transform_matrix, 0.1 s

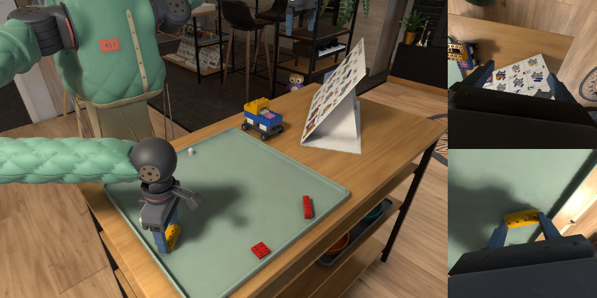R 803 -175 25, 0 0 -100, 69 -73 0, 63. L 438 600 300, 0 0 -100, 0 100 0, 110. Base. Camera 1260 -322 558, -69 46 -55, 57 82 -3
right matrix: 0.725 0.689 0.002 0.803 0.689 -0.725 0.000 -0.175 0.001 0.001 -1.000 0.025; gripper: 0.063
left matrix: -1.000 0.000 -0.002 0.438 0.000 1.000 -0.002 0.600 0.002 -0.002 -1.000 0.300; gripper: 0.110
base: 0.000 0.000 0.000

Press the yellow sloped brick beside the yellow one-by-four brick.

right matrix: 0.735 0.678 0.000 0.800 0.678 -0.735 -0.001 -0.170 -0.001 0.001 -1.000 0.040; gripper: 0.053
left matrix: -1.000 0.000 -0.003 0.438 0.000 1.000 -0.003 0.600 0.003 -0.003 -1.000 0.300
